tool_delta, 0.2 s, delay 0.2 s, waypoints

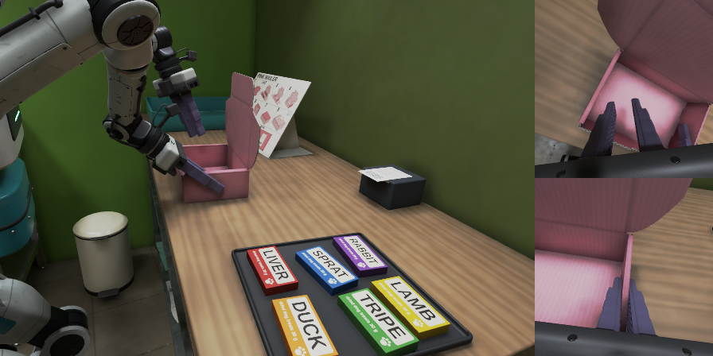R -107 319 735, 72 64 25, 33 0 -94, 8. L -193 228 911, 36 93 4, 79 -28 -55, 26. Base. Camera 358, 2 37 93, 100 -5 0

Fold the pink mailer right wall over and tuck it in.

R500500500501499500492 L482522496504476453500 B500500500
